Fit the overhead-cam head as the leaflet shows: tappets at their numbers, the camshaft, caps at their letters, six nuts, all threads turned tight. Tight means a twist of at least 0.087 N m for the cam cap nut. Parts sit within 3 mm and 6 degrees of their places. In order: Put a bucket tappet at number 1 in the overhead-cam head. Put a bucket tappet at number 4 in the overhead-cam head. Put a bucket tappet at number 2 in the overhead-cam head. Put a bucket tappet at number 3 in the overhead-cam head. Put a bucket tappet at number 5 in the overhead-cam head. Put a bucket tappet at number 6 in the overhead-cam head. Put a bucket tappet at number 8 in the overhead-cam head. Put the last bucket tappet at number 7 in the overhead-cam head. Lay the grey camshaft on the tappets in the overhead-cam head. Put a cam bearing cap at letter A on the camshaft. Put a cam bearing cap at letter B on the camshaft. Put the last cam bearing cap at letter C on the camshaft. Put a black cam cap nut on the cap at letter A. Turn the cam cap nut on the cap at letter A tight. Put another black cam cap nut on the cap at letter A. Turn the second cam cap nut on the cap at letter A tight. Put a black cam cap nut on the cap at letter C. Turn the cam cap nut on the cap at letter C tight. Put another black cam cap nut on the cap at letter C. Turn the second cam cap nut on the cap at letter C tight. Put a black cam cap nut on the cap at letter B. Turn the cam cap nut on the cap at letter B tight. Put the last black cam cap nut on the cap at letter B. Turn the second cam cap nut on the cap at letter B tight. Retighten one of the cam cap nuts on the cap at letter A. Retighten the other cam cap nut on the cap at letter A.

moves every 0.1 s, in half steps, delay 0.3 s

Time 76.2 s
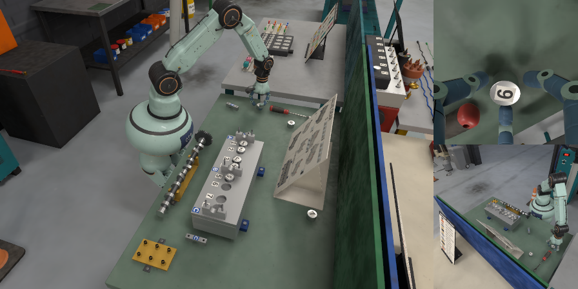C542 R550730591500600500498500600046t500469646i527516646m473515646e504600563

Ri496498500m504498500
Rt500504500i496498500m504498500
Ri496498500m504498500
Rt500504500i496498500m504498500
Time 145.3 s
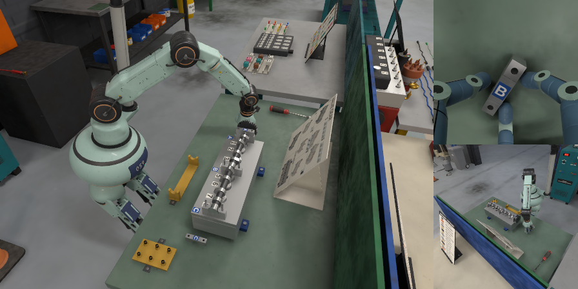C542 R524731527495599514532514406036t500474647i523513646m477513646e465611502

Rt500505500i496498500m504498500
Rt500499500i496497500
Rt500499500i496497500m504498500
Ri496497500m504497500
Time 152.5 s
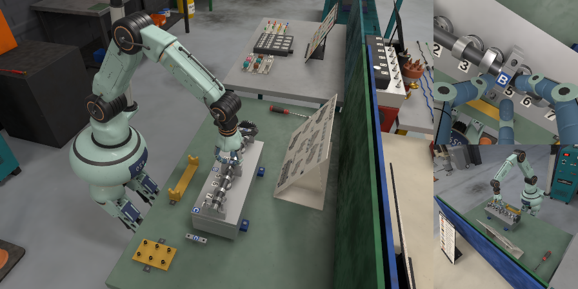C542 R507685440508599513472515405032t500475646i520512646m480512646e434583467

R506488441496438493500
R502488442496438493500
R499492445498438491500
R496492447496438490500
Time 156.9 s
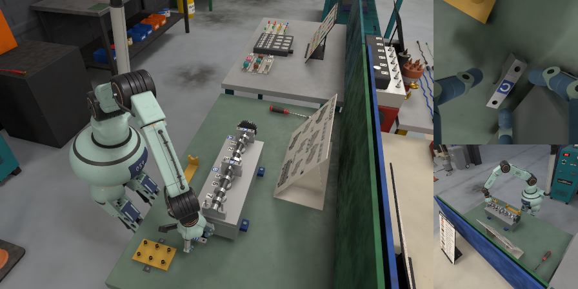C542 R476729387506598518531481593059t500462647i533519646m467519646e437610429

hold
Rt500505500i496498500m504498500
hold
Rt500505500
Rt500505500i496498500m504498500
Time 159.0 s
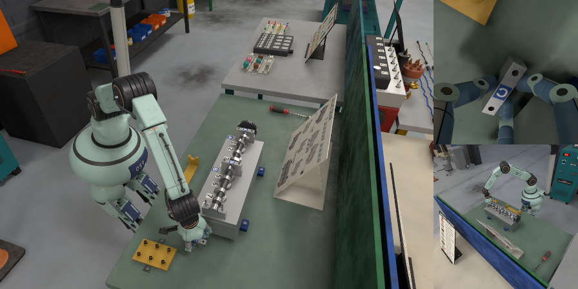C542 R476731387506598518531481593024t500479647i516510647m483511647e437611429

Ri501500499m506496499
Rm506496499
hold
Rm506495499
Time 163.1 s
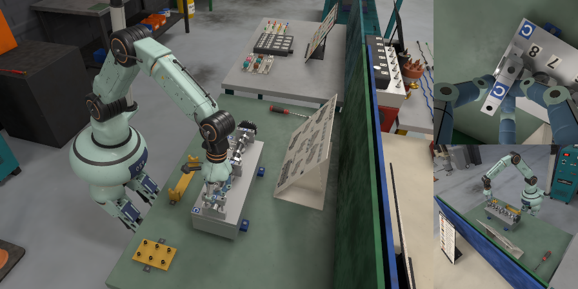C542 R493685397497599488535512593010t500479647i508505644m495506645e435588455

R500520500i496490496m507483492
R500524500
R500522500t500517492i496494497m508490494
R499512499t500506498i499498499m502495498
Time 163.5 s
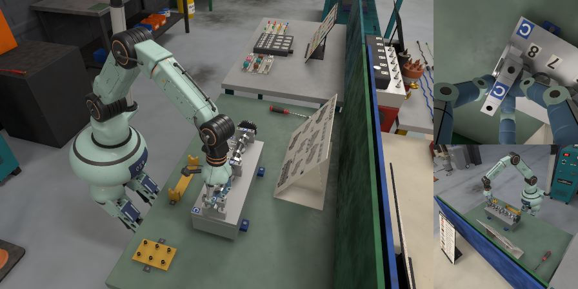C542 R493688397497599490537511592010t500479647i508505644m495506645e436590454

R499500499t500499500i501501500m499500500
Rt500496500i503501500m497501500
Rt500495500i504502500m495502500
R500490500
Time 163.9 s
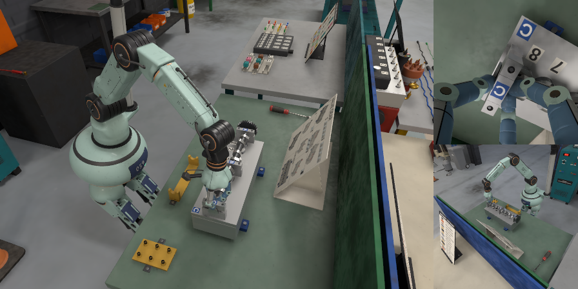C542 R493692397497599490537511592011t500478647i509506644m495507645e437591453

R500484500t500499500m497501500
R500488500t500504499i503502500m492503500
Ri505502502m491503501
Ri505502502m492502501
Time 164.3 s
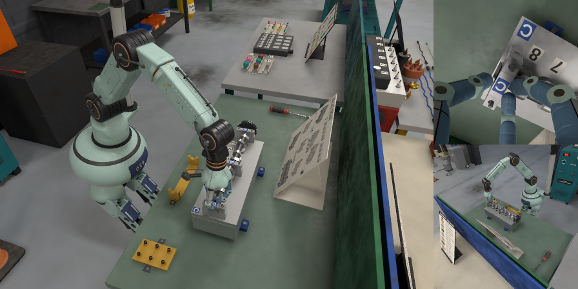C542 R493690397497599490537511592020t500473647i512508644m491509645e436590454

Ri504502502m495501501
R499498499i503501501
R496484498
R490468495501500499500t500505500i498498500m503498500
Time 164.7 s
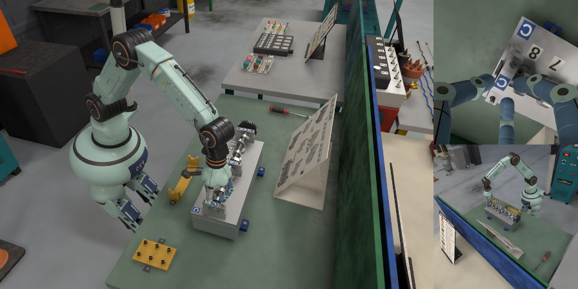C542 R493689397497599490537511592026t500477647i517510646m483511646e436590454

R468456486t500506498i493496497m507495497
R448456474504498499500t500504500i497498500m503498500
R438486470t500507497i491495496m509494496
R439524471504498499500t500498501i502501501m498501501
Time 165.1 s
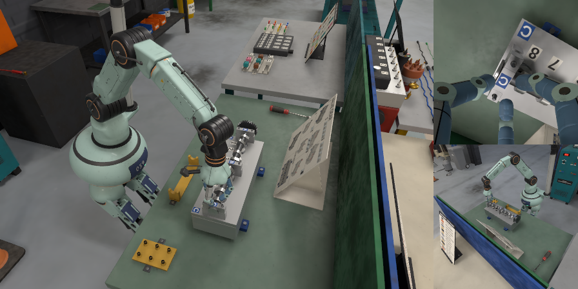C542 R491684396497600490537510592025t500480646i518510646m483511646e433587455

R443556473504498499500t500505498i493496497m507496497
R445574474504498499500t500497502i504502503m496502503
R445584474503498500500i503502502
R445582474503498500500
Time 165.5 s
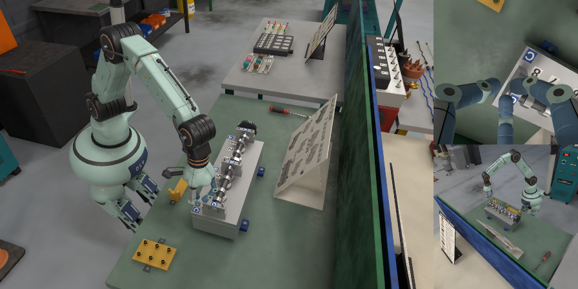C542 R479684390499600493536507593014t500484645i512507644m488507644e428586452

R445582474504498499500
R445584474504498499500
R446582476503498500500
R450574477503498500500
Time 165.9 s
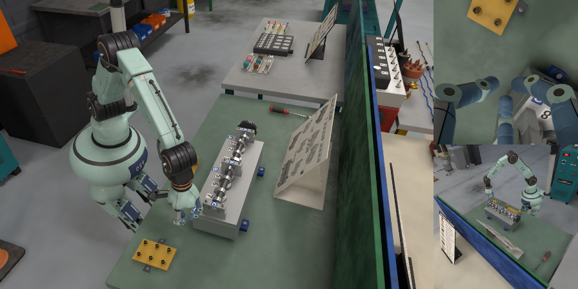C542 R467702384499600496534504594018t500482647i515508646m486508647e428591443

R460558482501498499500
R472540487
R486520494500500500500
hold
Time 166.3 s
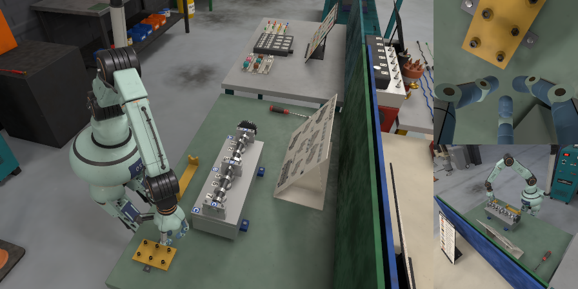C542 R456719378499600500533501594019t500482647i515509646m485508647e427598434

hold
hold
R501514499
R504530496
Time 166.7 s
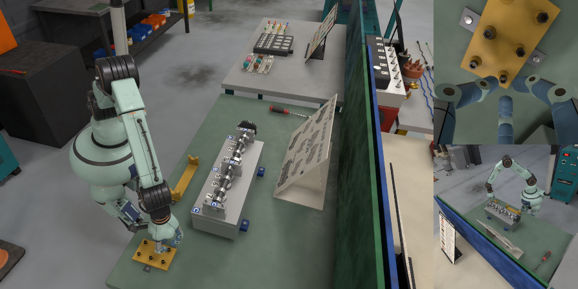C542 R453723377500600500533500595019t500482647i515509646m485508647e427599432

R503534495
R500528497
R500516500
hold
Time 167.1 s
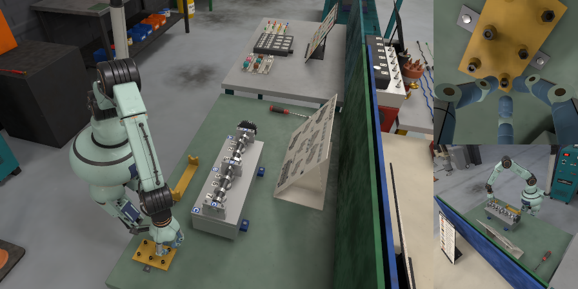C542 R454727377500600500533500595019t500482647i515509646m485508647e428601431

hold
Rt500505500i496498500m505497500
hold
Rt500505500i496498500m505497499
Rt500505500i496498500m506497499
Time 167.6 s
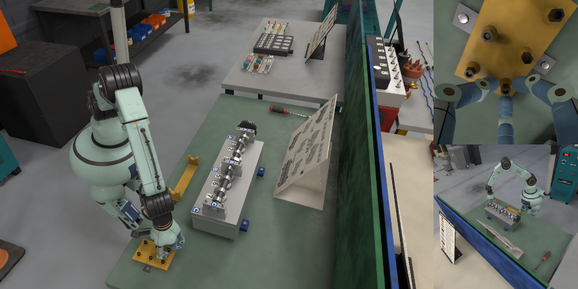C542 R454730376500600500533500595019t500482647i515509646m485508647e429603429

Rt500505500i496498500m505497500
Rt500501500i498499500m501500500
Rt500505497i494496496m506496496
Rt500510494i488493492m512493491
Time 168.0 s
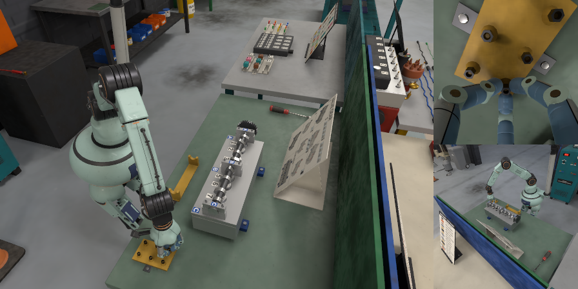C542 R454730376500600500533500595008t500488647i511507647m491505647e429603429

Rt500513492i484491489m517490488
Rm516491489
Rm515491490
Rt500512494
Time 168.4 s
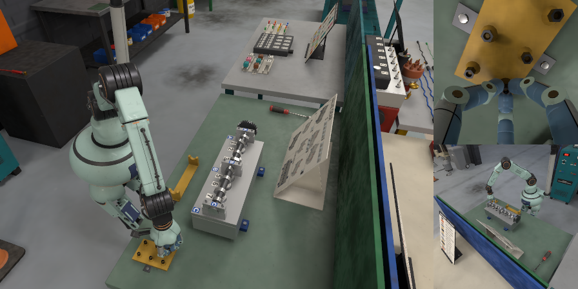C542 R454730376500600500533500595005t500489647i510506646m492505646e429603429

hold
R500498500
R501484501
R501468507
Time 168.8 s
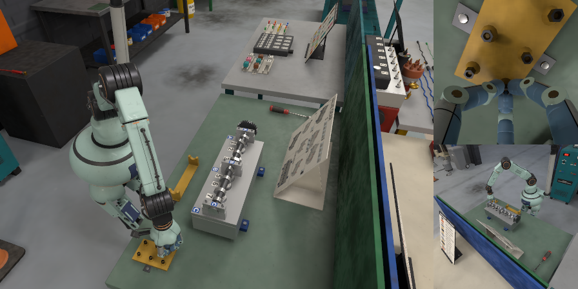C542 R454730376500600500533500595004t500490646i509506646m492504646e429603429

R506452524
R512440543
R517432560
R519428569
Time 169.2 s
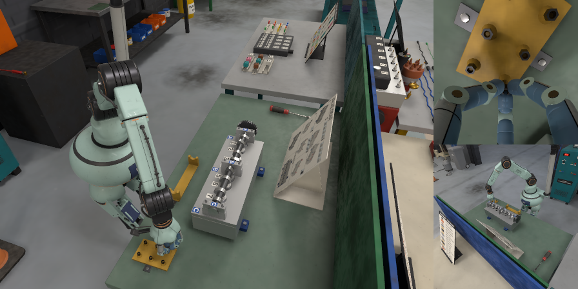C542 R454725378500600500533500594004t500489646i509506646m492504646e428599433

R520428573
R521428575503502500500i486491492m516492490
R524432578
R528436579500502500500
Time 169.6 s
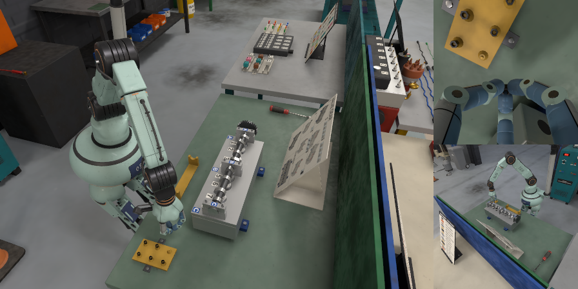C542 R457711391500600499533501595004t500489646i509506646m492504646e425586447

R535446581500502500500
R541454584
R548462586503502500500i485491490m515491490
R553470586
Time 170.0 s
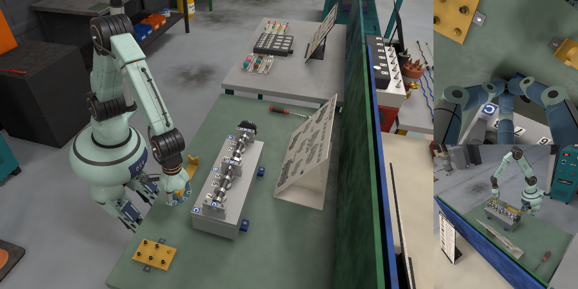C542 R463696408500600499534501594005t500490646i510506646m492505646e420577462

R559480587503502500500
R561488585
R562492584501502499500
R563492586
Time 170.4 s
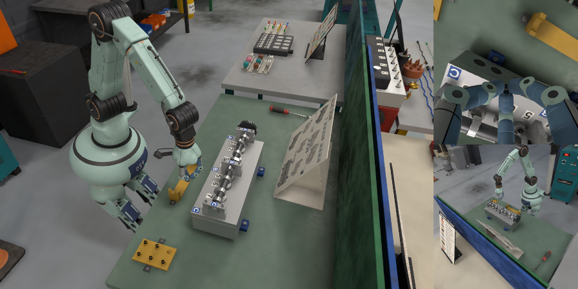C542 R473689427500600499535501594004t500490646i510505646m492505646e419574471

R563494588500502500500
R562494587500504500500
R562492584
R562492584
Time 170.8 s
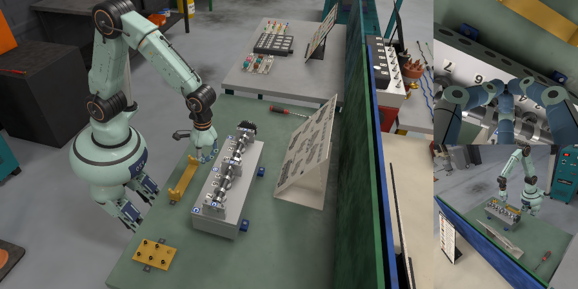C542 R486686446500600499536501593004t500490646i510505646m492505646e422575476

R562494587501502499500
R562494587
R561494585501502499500
R562492584
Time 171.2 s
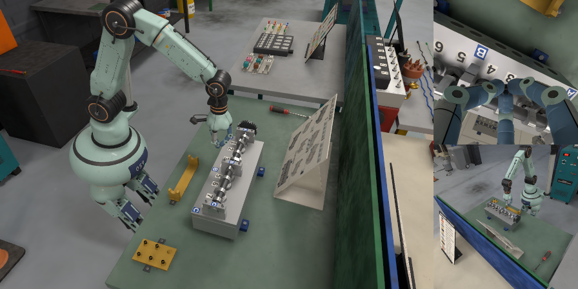C542 R499685465500600499538501592004t500490646i510505646m492505646e428577480

R558494580503502500500
R550498571503502500500
R533512546501502499500
R517522522
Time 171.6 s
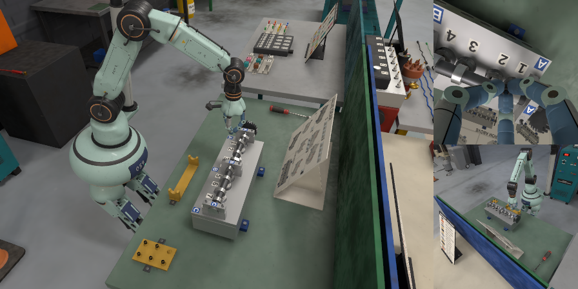C542 R510683481500600499539501592004t500490646i510505646m492505646e434580484

R507518507
hold
hold
hold
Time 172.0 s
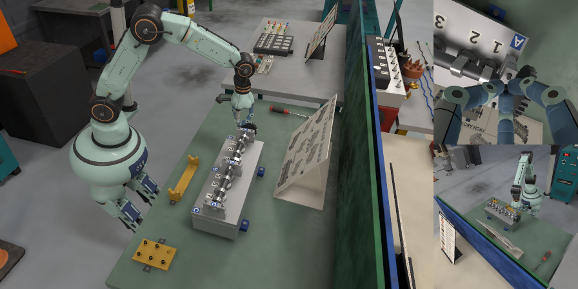C542 R518686492500600500541501591004t500490646i510505646m492505646e441585488

R493508501501500499500
R486516502
R489520502501500499500
R496516501
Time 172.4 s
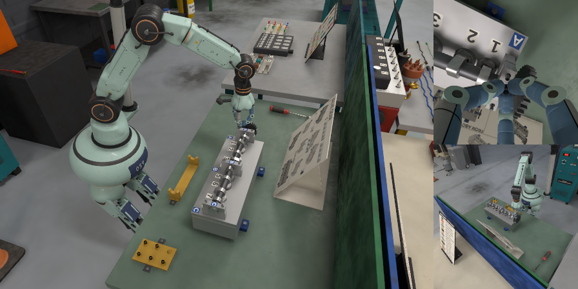C542 R518686492500600500541500591004t500490646i510505646m492505646e441584488

R500510500
Ri485493491m515490490
hold
hold
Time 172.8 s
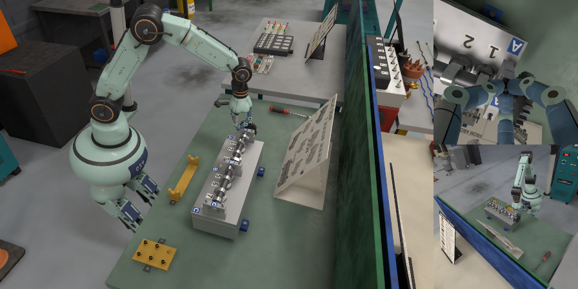C542 R516690492501600501541499591004t500490646i509505646m492505646e441584488

R499500501t500506497i493496496m508495496
R499496501t500501500i500499500m501500500
R499496501t500498500i502501500m499501500
R499494501t500497500i503501500m498502499
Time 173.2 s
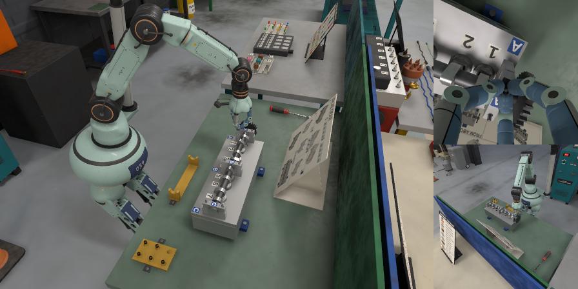C542 R516690492501600501541499591005t500489646i509506646m491504646e441584488

R499484501m499501499
R500476500i501500500
R500482500m499501500
Rm498501500
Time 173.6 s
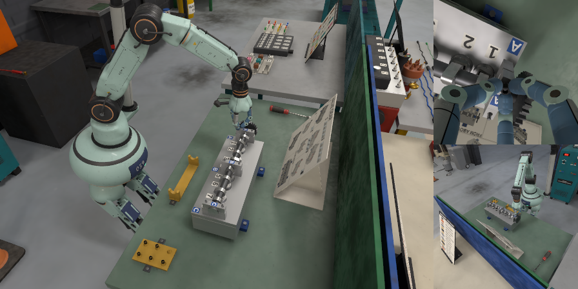C542 R516688493501600501541499591011t500486647i512507646m489506646e440584488

Rt500499500i500501500
Ri501501501
R499500499500492500500t500505500i497498501m503498501
R501500499500452500500t500505500
R501500499499408501500t500505500i495497500m504498500
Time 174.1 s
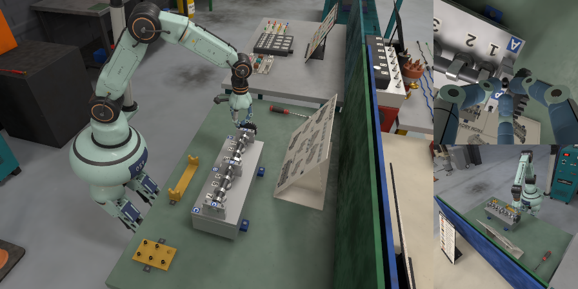C542 R516686493501600501541499591012t500485647i512507646m488507646e439583488

R501500499499386501500t500505500i495497500m505497500
R500498500500384500500t500505500i495497500m505497500
R500498500500382500500t500505500i495497500m505497500
R500500500500382500500t500504498i495497497m505497497
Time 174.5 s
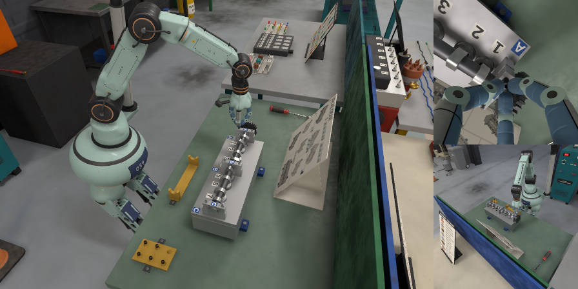C542 R516686492500600500496500600004t500490647i509505647m491505647e439583488

R500502500500382500500t500506497i492496496m507496496
R500502500500390500500i493496496
R500508500500432500500i493496496
R500514500500482500500
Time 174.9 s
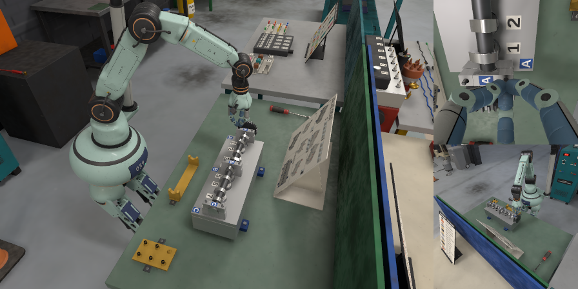C542 R516685492500600500420500560000t500493647i507504648m493504648e439583488

R500512500500544500500
R500510500500592500500t500510495i487492493m512493493
R500508500500614500500t500520488i475486481m524486482
R500508500500618500500t500529479i465480467m534480468
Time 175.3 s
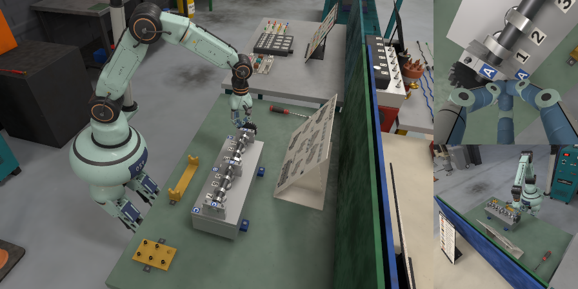C542 R516687492500600500404500528000t500493647i506504647m493504647e440583488

R501508499500620500500t500529479m535480467
R501508499500622500500
R501508499500620500500i465480467
R501508499500618500500
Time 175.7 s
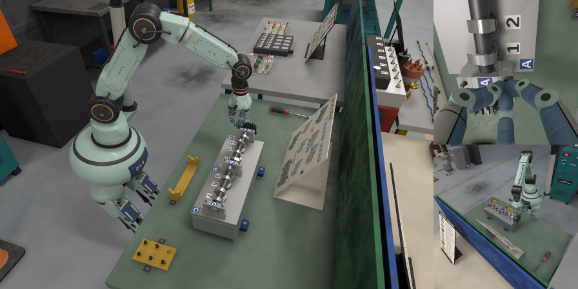C542 R516687492501600500445500584000t500495647i506503647m494503647e440583488

R501508499500618500500
R501508499500620500500
R501508499500620500500
R501508499500620500500
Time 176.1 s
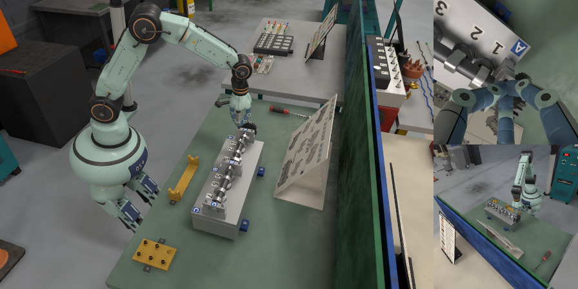C542 R516687493501600500540499591000t500495646i506503647m494503647e440583488

R500508500500620500500
R500508500500618500500
R500508500500618500500
R500508500500620500500
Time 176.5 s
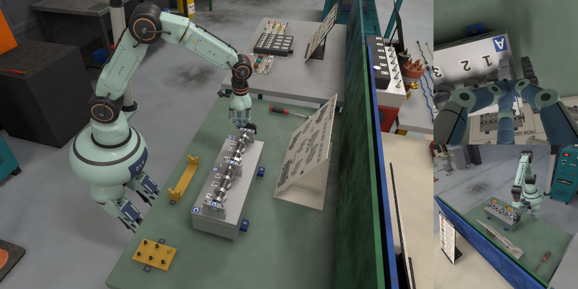C542 R516687493501600500596499527000t500495647i506503647m494503647e440583488

R500508500500620500500
R500508500500618500500
R500508500500618500500
R500508500500618500500
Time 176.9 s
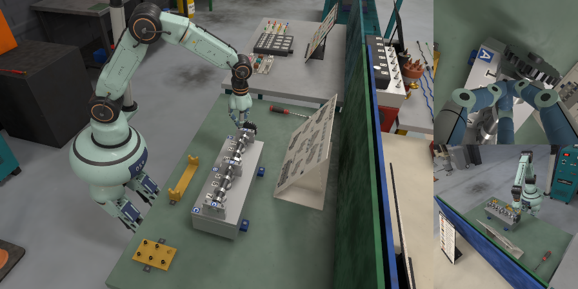C542 R516687492501600500582499443000t500495647i505503647m494503647e440583488

R500508500500620500500
R500508500500620500500
R500508500500620500500
R500508500500618500500
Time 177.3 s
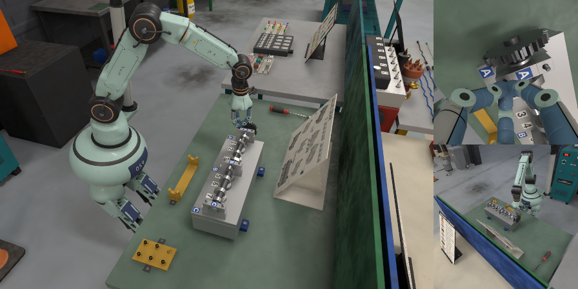C542 R516687492501600500510500400000t500495646i505503647m494503647e440583488

R501508501500620500500
R501508501500612500500
R501508501500572500500
R501508501500528500500
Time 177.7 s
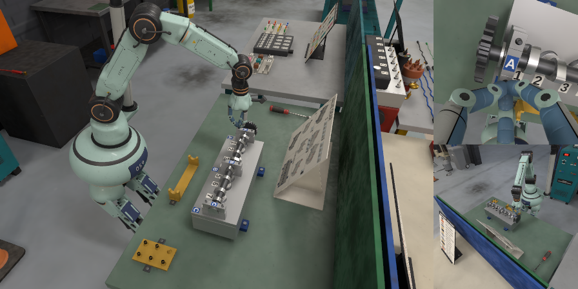C542 R516687492500600500430500429000t500495646i505503647m494503647e440584488

hold
hold
R500500500
R500492500500494500500
